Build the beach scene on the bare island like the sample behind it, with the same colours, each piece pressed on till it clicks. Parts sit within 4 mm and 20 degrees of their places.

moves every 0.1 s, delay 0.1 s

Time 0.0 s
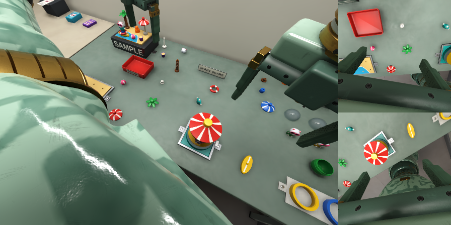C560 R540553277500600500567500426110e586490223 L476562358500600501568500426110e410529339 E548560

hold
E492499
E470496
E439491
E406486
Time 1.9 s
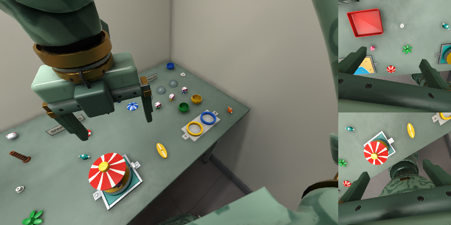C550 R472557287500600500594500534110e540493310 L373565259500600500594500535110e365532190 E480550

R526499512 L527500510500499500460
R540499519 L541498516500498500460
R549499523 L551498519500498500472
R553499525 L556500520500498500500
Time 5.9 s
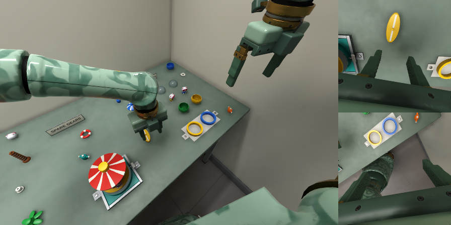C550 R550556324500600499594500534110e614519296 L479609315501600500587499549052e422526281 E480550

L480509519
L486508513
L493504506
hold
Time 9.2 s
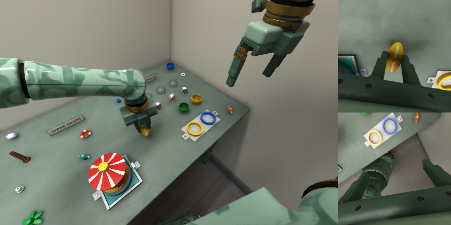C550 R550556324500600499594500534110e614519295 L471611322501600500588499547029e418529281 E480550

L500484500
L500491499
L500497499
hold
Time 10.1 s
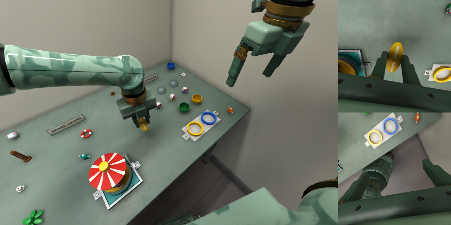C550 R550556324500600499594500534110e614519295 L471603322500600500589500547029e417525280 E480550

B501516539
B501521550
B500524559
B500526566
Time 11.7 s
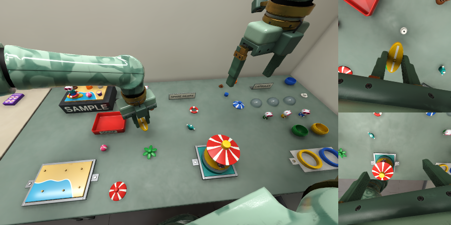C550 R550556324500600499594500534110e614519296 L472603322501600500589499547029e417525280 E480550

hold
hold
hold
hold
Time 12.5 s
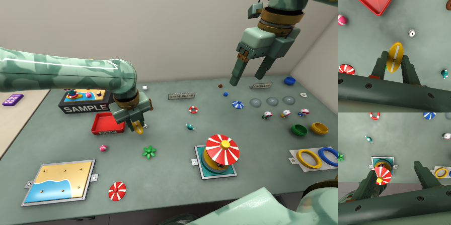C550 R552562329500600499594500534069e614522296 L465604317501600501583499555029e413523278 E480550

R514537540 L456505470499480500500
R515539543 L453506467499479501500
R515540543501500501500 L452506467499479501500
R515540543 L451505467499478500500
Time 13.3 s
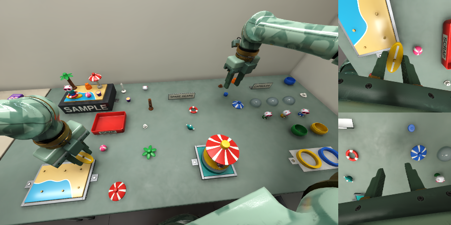C550 R566597366500600499594501534042e607534306 L424609290501600500535499594029e379518250 E480550

R511531534 L453506469500480501500e470528443
R509524528 L457504471499481501500e478521445
R507520521 L464505475499484501500e485519452
R505513515 L470504480499487501500e491515461
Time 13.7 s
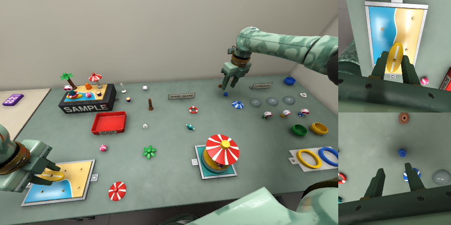C550 R571610379500600499594500534042e597539314 L405612276501600501505499600029e365529225 E480550

R503506507 L477502485499490501500
R501501502 L484501489500493500500
L491501494500496500500
L497500498
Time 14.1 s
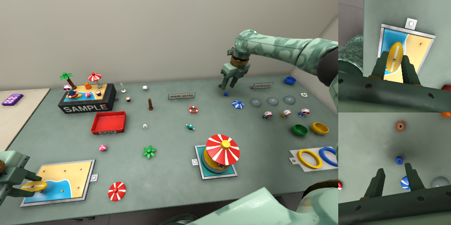C550 R572612382500600500594500534042e594541316 L396612270501600500492500600029e363534211 E480550

hold
hold
hold
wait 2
L500508498
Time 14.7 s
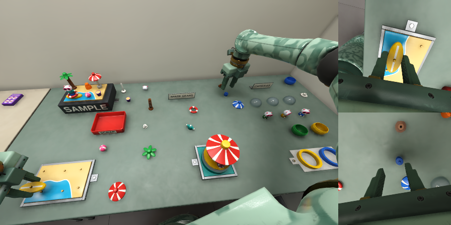C550 R572612382500600500594500534042e594541316 L396612270500600500491500600029e363534210 E480550

L500515496
L499516497500500501500e499509499
L500513498e499509499
L500509498
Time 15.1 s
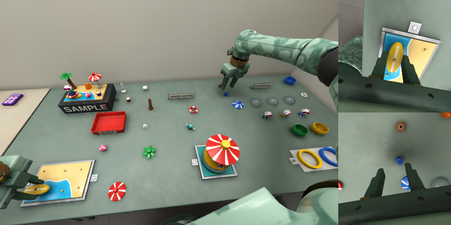C550 R572613382500600500594500534042e594541316 L396618269500600500491500600029e363537211 E480550

L500506499
L500505500
L500504500
L500504499
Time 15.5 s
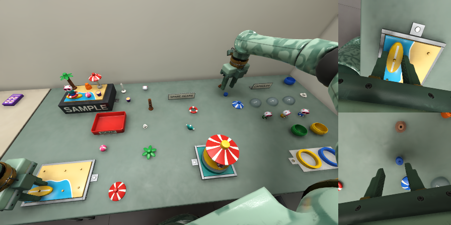C550 R572613382500600500594500534042e594542316 L395622269500600500491500600029e363539211 E480550

L500506499
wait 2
L500504499
L500502499
hold
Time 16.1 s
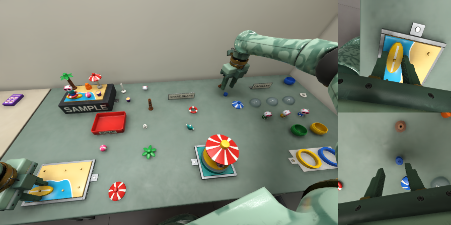C550 R572613382500600500594500534042e594542316 L395622269499600500491500600029e363539211 E480550

hold
R503508501500500500494 L500501499500500500510
R506517503 L500500499
R507523503
R505524502 L500497500
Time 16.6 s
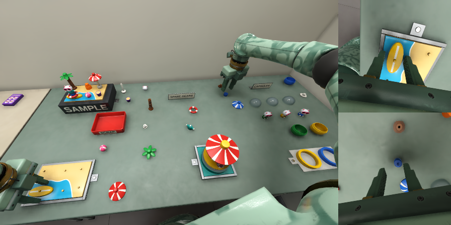C550 R573617383500600500594500534036e593544316 L395622269499600500491500600039e363539211 E480550

R503520500 L500489500
R501514500 L501481501500502500500
R501507500 L507473507500509500500
R500502499 L516471515500515500508
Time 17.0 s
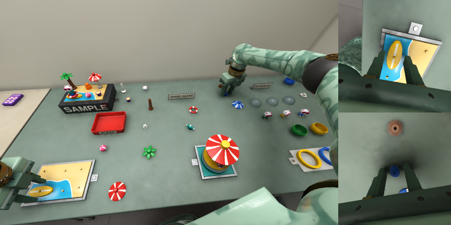C550 R575625383500600500594500534036e591548317 L396618269499600500492500600039e363538210 E480550

L526480527500519500500
L535493536499521500500
L539501540499522500500
L540505540500522499500e521497558
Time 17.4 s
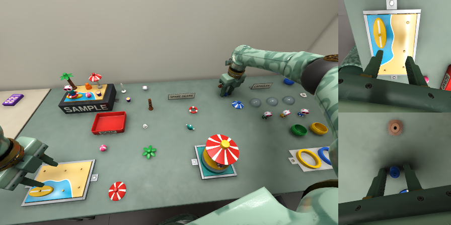C550 R575626383500600500594500534036e591549317 L406609281499600500520500598047e365533226 E480550

L538506537501521499500
L535505535501520499500
L530504530501517499500
L524504525501513500500
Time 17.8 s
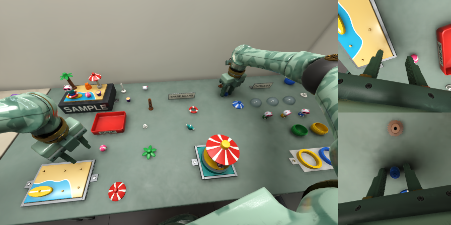C550 R575626383500600500594500534036e591548317 L423611297500600499550501586047e375532249 E480550

L518503519501510500500
L512502513501507500500
L506501506
hold
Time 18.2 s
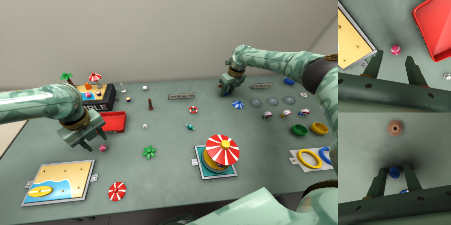C550 R575626383500600500594500534036e591548317 L432613306499600500564501577047e383534259 E480550

hold
hold
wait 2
L499500500
hold
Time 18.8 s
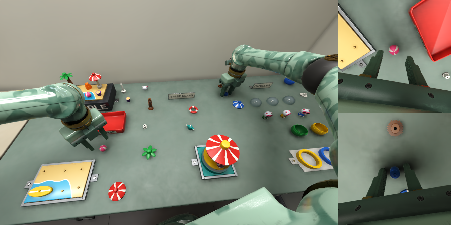C550 R575626383500600500594500534036e591548317 L432613307499600500564500577047e383535259 E480550

hold
L500499499500501500500
hold
R500499500500500501464
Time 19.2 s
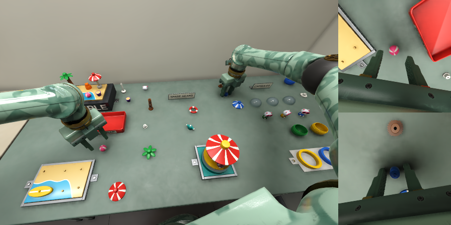C550 R575626383500600500594500534036e591548317 L432613307499600500564500576047e383535259 E480550

hold
R500500499500500500500
hold
hold
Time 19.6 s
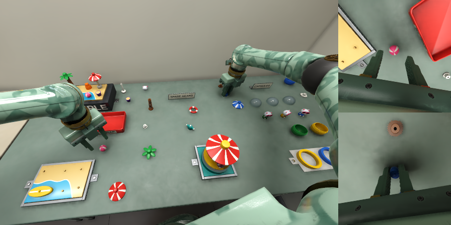C550 R575626383500600500594500534018e591548317 L432613307499600500565500576047e383535259 E480550

hold
R501491499 L500508500500505500494
R501482498 L500516500500512499500
R501472497 L499520499500515499500
R501466496e509482496 L499521498500515500500
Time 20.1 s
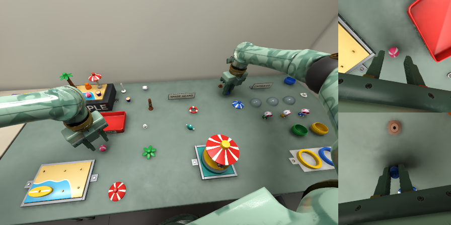C550 R575622383500600500594500534018e593547316 L432616307500600500571500570041e383538259 E480550

R501466497e507482496 L500518499500511500500
R501471497 L501512500501505500500
R501478497 L500506500
R501484498 L500501499
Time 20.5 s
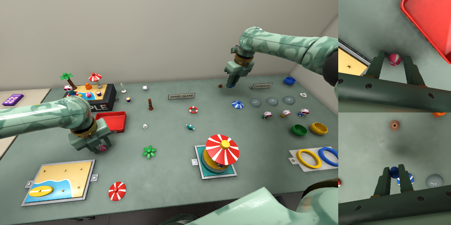C550 R575609382499600500594500534018e596540314 L431625307500600500581500558041e383544260 E480550

R501490499 L500499499500500500500
hold
hold
hold
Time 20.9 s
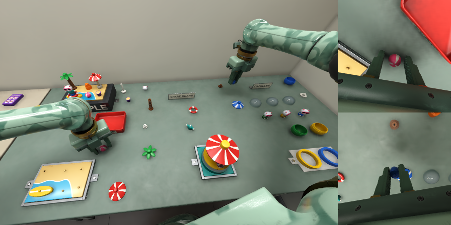C550 R576604381499600500594501534018e597538314 L431625307500600500582500558041e383544259 E480550

L500500500500500500460
hold
hold
L500499499
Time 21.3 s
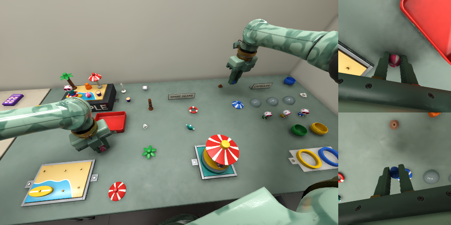C550 R576604381499600500594501534018e597538314 L431625307500600500582500558023e383544260 E480550

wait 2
L500491500
L500482500
R500499499 L500472501
L499465503
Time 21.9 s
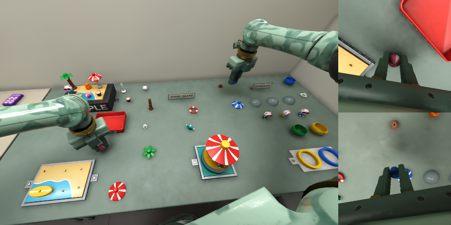C550 R576604381500600500594501534018e597538314 L431621307500600500582500558023e383542259 E480550

L498462505
L497461506
L497465507
L498471506
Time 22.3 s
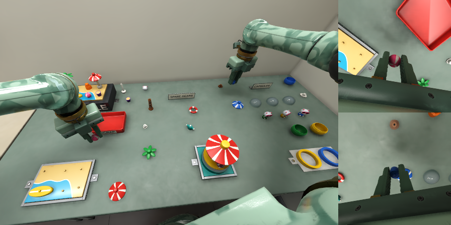C550 R575604381500600500594501534018e597538314 L431605309500600500582500558023e382532258 E480550

L498479505
L499485503
L500491501
hold
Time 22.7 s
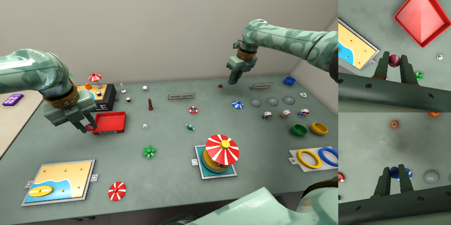C550 R575604381500600500594501534018e597538314 L430595311500600500581500558023e383526258 E480550

hold
hold
hold
B500503503
B498513510
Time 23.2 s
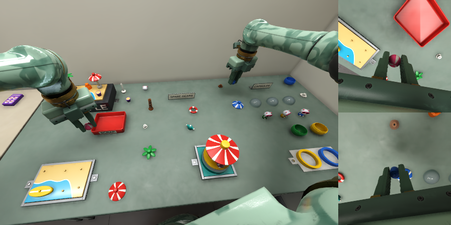C550 R575604381499600500594501534018e597538314 L430594312500600500581500558023e383526258 E480550

B496526520
L496500498 B494537530
B493546537
B491552541
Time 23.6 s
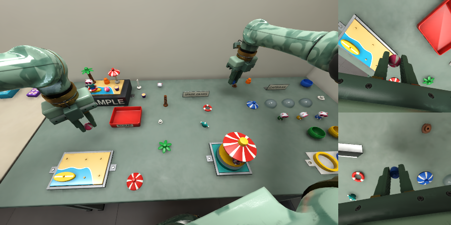C550 R575604381499600500594501534018e601538313 L430594312500600500581500558023e386526261 E480550

B491554543
B491552542
B492547538
B494538531
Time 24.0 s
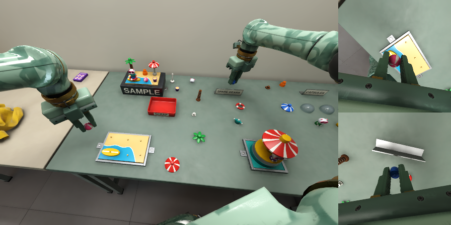C550 R576604381500600500594500534018e602538314 L430594312500600500581500558023e387526261 E480550

B496527522
B498514511
hold
hold
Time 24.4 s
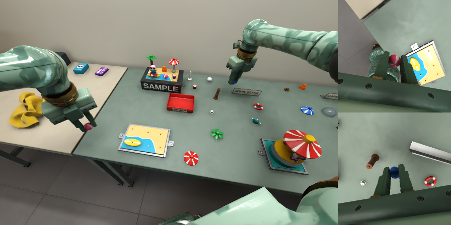C550 R576604382500600500594500534018e598538314 L430594312501600500582499558023e384526258 E480550

hold
hold
hold
hold
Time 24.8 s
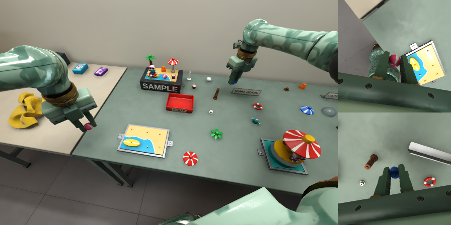C550 R576604381500600500594501534018e598538314 L430594312500600500581500558023e384526258 E480550

R499500499 L499499500
R489500493500499500500 L487499501500498500500
R478500485500498500500 L473499504500495500500
R466501478500496500500 L460500506500492500500
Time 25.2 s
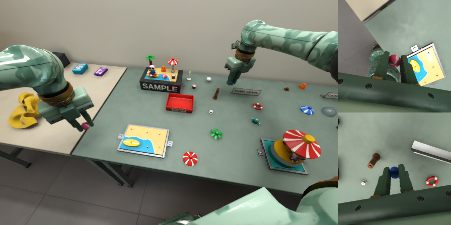C550 R572605379500600500594500535018e598538313 L425594312500600500580500560023e382526257 E480550

R457502473500495500500 L451500507500490500500
R452502470499495500500 L447500508500489500500
R449502468499495501500 L447500509500490501500
R448503467499494501500e489496507 L454500508501491501500
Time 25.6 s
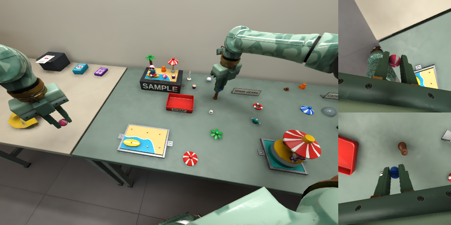C550 R553605368500600500591500542018e598537313 L404594316501600499570500571023e377528250 E480550

R449504468499494500500e483495510 L462499506501492501500
R448503468499495500500e480496511 L472499504500495501500
R448503467500495500500e475497513 L481499503500497501500
R449503467500494501500 L490500501
